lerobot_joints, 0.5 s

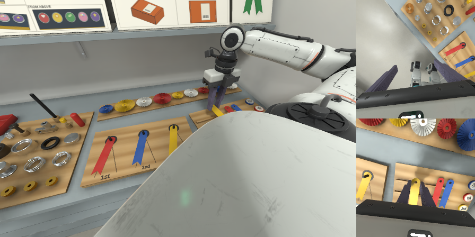R joints 83 111 -72 125 98 -98 44, 249 -481 73, 0 0 -100, -49 -87 0, 30. L joints 133 44 -99 103 -55 103 -102, 381 198 248, 0 0 -100, 30 -95 0, 128. Torso joints 285. Base. Head -52 46. Camera 120 -63 415, 43 -55 -72, -78 -62 0
{"right_j1.pos": 83.5, "right_j2.pos": 111.2, "right_j3.pos": -72.1, "right_j4.pos": 125.2, "right_j5.pos": 98.5, "right_j6.pos": -98.2, "right_j7.pos": 44.0, "right_grip.pos": 23, "left_j1.pos": 132.9, "left_j2.pos": 44.1, "left_j3.pos": -99.5, "left_j4.pos": 103.2, "left_j5.pos": -55.1, "left_j6.pos": 103.0, "left_j7.pos": -101.8, "left_grip.pos": 100, "t1.pos": 284.7, "forward.pos": 0.0, "left.pos": 0.0, "turn_left.pos": 0.0, "pan.pos": -51.7, "tilt.pos": 45.9}

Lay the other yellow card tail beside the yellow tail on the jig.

{"right_j1.pos": 82.5, "right_j2.pos": 90.0, "right_j3.pos": -68.4, "right_j4.pos": 131.2, "right_j5.pos": 99.5, "right_j6.pos": -100.4, "right_j7.pos": 67.2, "right_grip.pos": 19, "left_j1.pos": 132.8, "left_j2.pos": 44.2, "left_j3.pos": -99.5, "left_j4.pos": 103.2, "left_j5.pos": -55.1, "left_j6.pos": 102.9, "left_j7.pos": -101.8, "left_grip.pos": 100, "t1.pos": 284.9, "forward.pos": -0.1, "left.pos": -0.1, "turn_left.pos": 0.0, "pan.pos": -51.6, "tilt.pos": 45.8}
